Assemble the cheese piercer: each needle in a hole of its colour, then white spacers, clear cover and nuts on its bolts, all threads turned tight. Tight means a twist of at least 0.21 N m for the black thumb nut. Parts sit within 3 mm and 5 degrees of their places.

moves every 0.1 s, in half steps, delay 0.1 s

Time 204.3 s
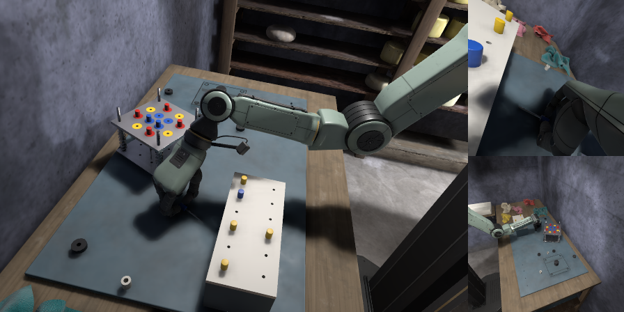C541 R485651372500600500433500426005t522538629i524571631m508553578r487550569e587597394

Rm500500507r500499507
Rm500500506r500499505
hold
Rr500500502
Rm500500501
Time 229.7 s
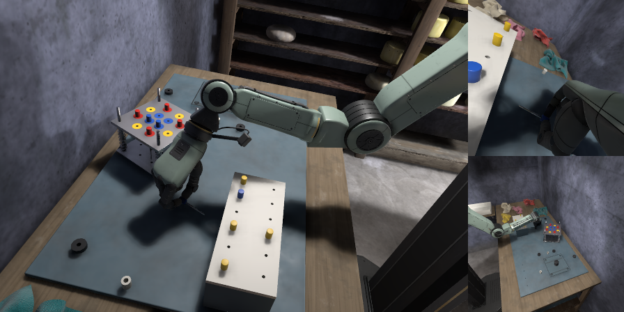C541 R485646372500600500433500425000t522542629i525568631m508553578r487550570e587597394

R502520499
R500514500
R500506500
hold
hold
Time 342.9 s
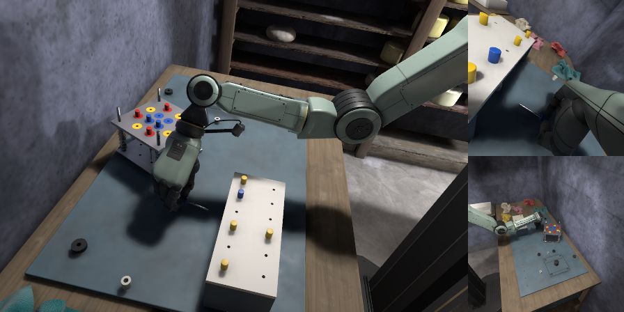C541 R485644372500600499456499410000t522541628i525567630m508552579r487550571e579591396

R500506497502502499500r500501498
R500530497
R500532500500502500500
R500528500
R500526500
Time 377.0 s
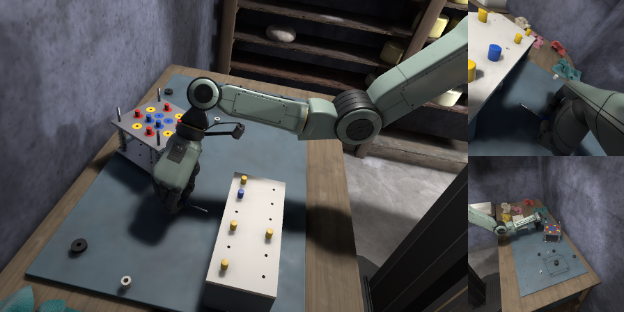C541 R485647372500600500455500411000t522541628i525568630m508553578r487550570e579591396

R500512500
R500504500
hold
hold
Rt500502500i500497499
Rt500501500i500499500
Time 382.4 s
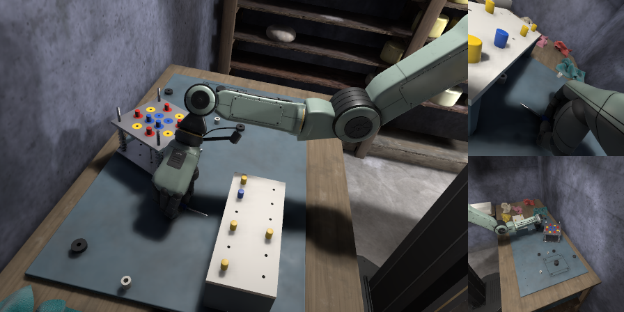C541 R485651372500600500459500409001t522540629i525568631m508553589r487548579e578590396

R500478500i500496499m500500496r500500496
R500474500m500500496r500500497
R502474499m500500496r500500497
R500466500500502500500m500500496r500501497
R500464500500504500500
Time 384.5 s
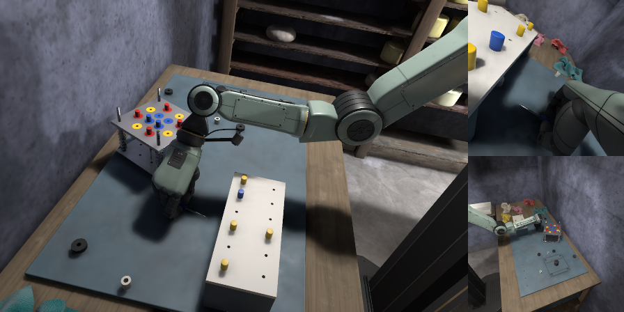C541 R485651372500600500455500411002t522540629i524569631m508554578r486550569e580592396

Rt500495500i499505500m500500501r500500501
Rt500494500i499508499m500499506r500499505
Rt500497500m500499508r500499506
Rm500499508r501499507
Rt500501500m499500505r501499506
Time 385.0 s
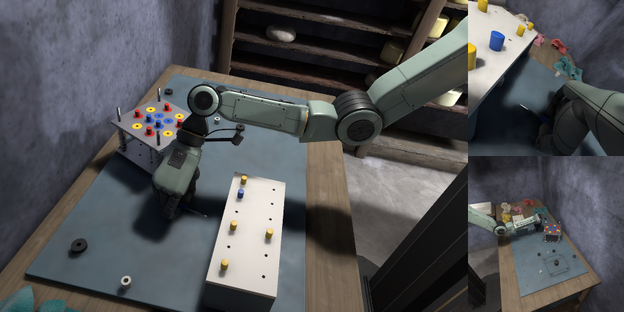C541 R485651372500600500455500411011t522534629i523576631m508553583r486549573e580592396

Rm499500503
Rm500500502
hold
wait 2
R500490500
R500478500
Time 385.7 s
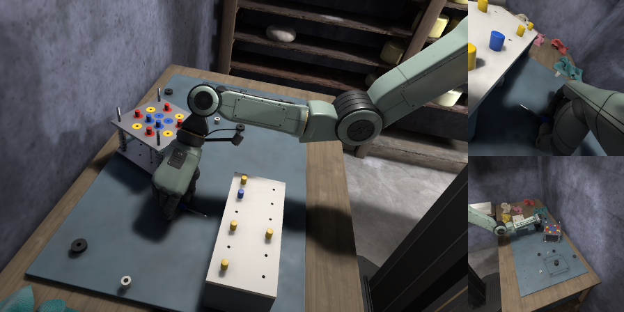C541 R485651372500600500455500411010t522535629i523577631m508552589r487548579e580592396

R500464500
R500454500
R500454500
R500460500
R500472500
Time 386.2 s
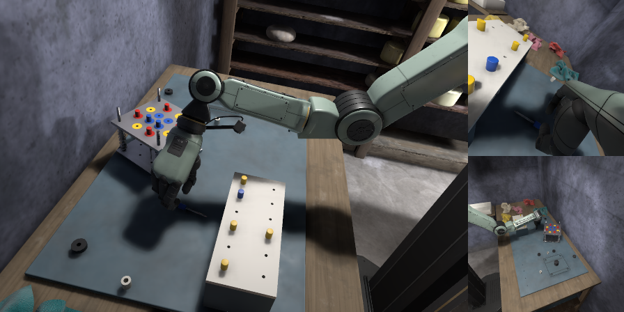C541 R485641372499600500455500411010t522535629i523577631m508552589r487548579e580591396

hold
hold
hold
hold
R498514501500498500500t501499500i500501500
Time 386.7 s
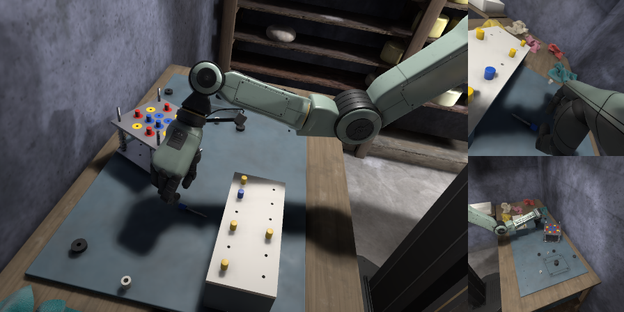C541 R485637371500600500455500411010t522535629i523577631m508552589r487548579e579591396

R500530503
R500540503500498500500
R500542503500498500500
R501538502
R500532500
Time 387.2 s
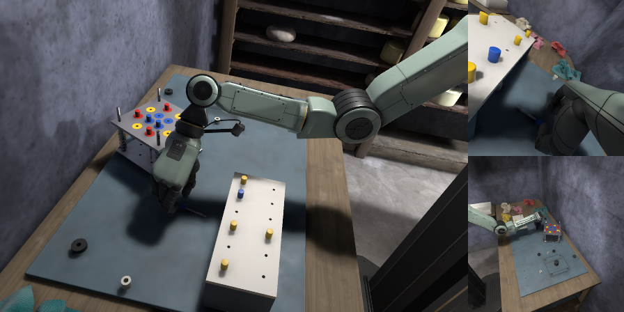C541 R485646372500600500456500410012t523534629i523578631m508552589r487548579e579591396

R500524500
R502516499
R502508499
R500502500
hold
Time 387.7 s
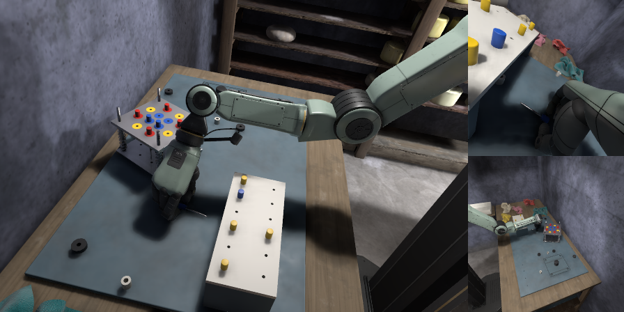C541 R485651372500600500456500410012t523534629i523578631m508552589r487548579e579591396

hold
Rt499503500i500496500
Rt500505500i501495500
Ri501495500
Ri501495500
Rt500501500i500495500
Rt499501500i500495500
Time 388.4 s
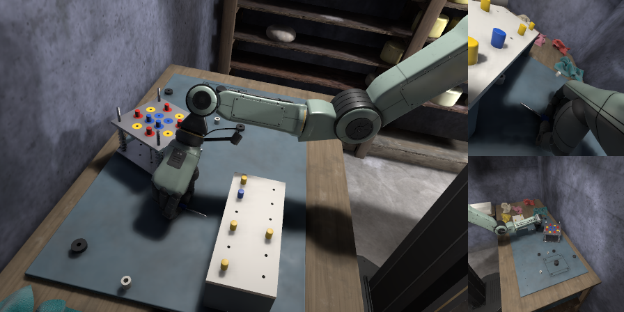C541 R485651372500600500456500410004t523539629i524572631m508552589r487548579e579591396

Rt500502500i501495500
Rt500504500i500499500
Rt500501499i500499499
Rt500503498i500497498m500500497r500500497
R500496500m500500496r500500496
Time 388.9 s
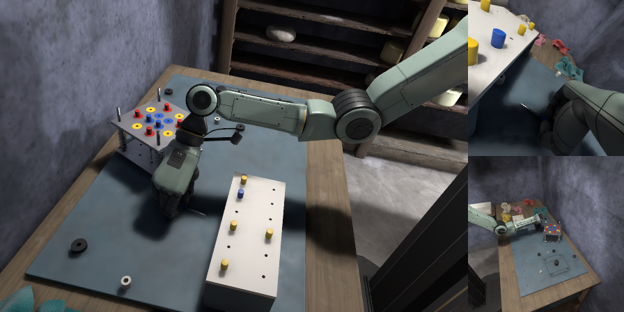C541 R485651372500600500456500410000t522541629i524569631m508552589r487548579e579591396

R500486500t501504498i501495498m500500496
R500476500m500500496r500500497
R500474500m500500496r500500497
R502470499m500500496r500500497
R499462498m500500496r500501497
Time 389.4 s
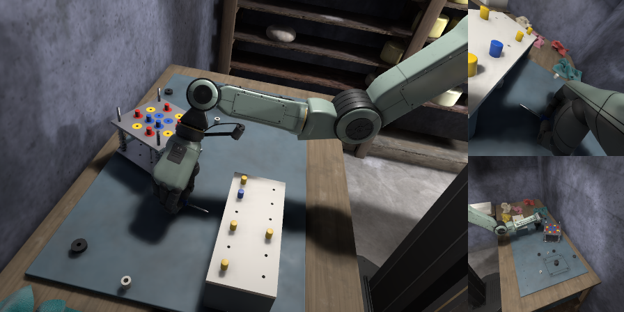C541 R485647372500600500456500410000t522541628i525567631m508552583r487549574e579591396

R500474497
R500506497500502500500m500501498r500501498
R500530497
R500532500499502498500r499501499
R500528500
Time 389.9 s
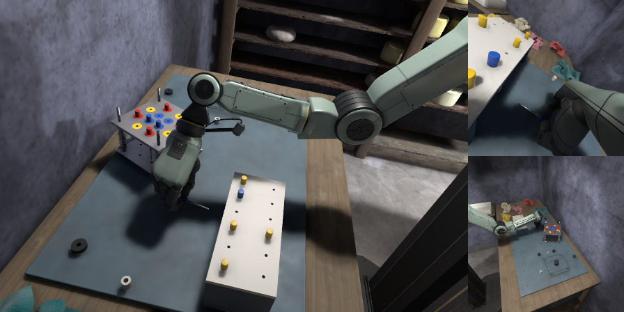C541 R485645371500600500455500411000t522541628i525567631m508553578r487550570e579591396

R500526500
R502518499
R500508500501500502500
hold
hold
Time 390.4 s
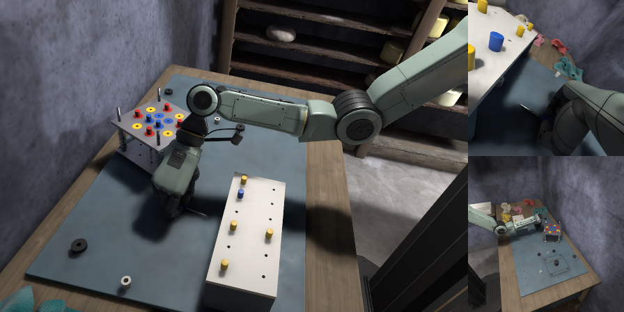C541 R485651371500600500455500411000t522541628i525567631m508553578r486551570e580591396

hold
Rt500502500i500498499
Rt500499500i500499500
Ri500501500
hold
Rt500499500i500502500
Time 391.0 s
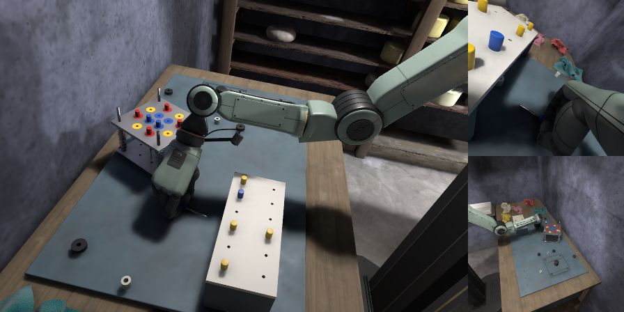C541 R485651371500600500455500411002t522540629i524568631m508553578r486551570e580591396

hold
Rt500495500i499505500m500500501
Rt500495500i499508499m500499505r500499505
Rt500497500m500500507r500499506
Rm500500507r500499507
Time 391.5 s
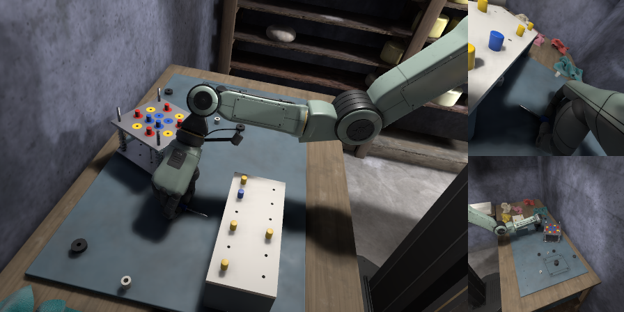C541 R485651371500600500455500411009t522536628i524574631m508553580r486550571e580591396

Rt500501500m500500506r501499505
hold
Rr500500502
R500498500r500500501
hold
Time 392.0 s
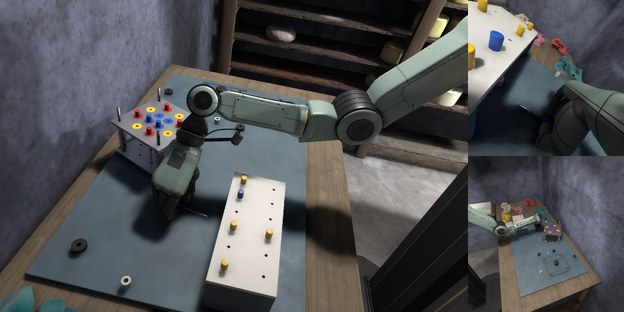C541 R485651371500600500455500411010t522536628i523577630m508553589r487549579e580591396

Rm500500501
R500492500
R500478500
R500466500
R501454502
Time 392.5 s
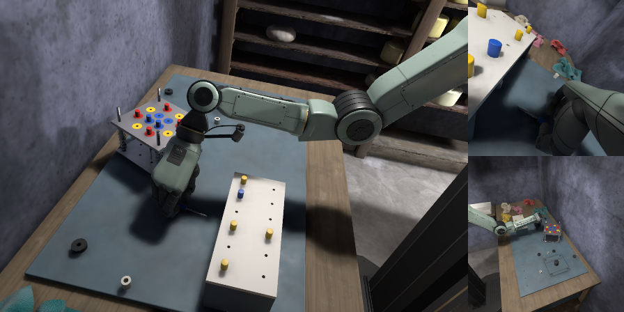C541 R485647371500600500455500411010t522536628i523577630m508553590r487549579e580591396

R500454500
R500460500
R500472500
R500488500
hold
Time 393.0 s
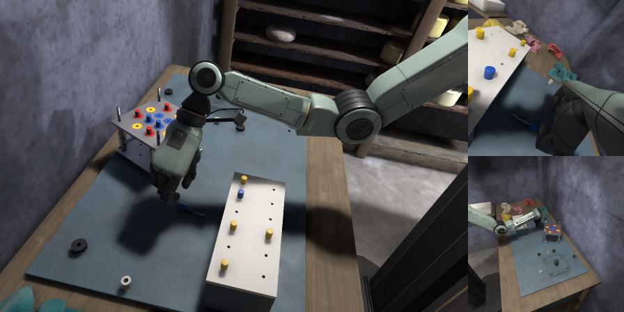C541 R485637372500600500455500411010t522536628i523577630m508553590r487549579e579591396

hold
hold
R500514500500498500500t500499500i500501500
R501530502500494500500
R501540502500494500500
R501542502500494500500
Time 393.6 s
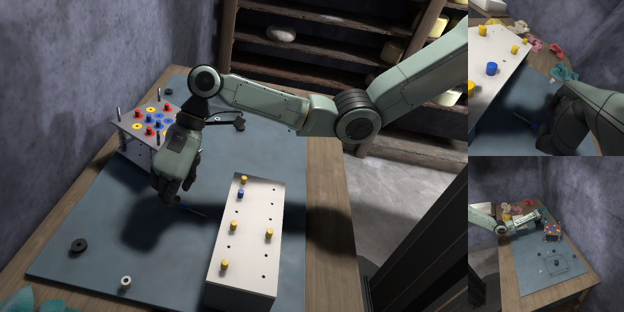C541 R485640372500600500457500410011t522535628i523578630m508553590r487549579e579591396

R501538502
R500532500
R500524500
R500516500
R500508500
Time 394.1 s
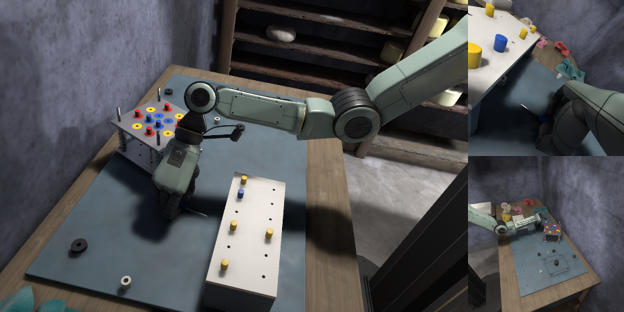C541 R485650372500600500459500409011t522535628i523578630m508553590r487549579e578590396

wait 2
Rt500501500i500499500
Rt500505500i500495500
hold
Ri500495500
Ri500495500
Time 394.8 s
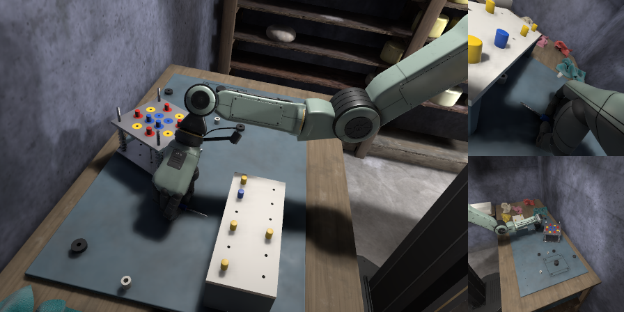C541 R485651372500600500459500409006t522539628i524574630m508553590r487549579e578590396

Ri500495500
Rt500501500i500495500
Rt500503500i500495500
Rt500499500i500499500
Rt501502499i501498499m500500499r500500499
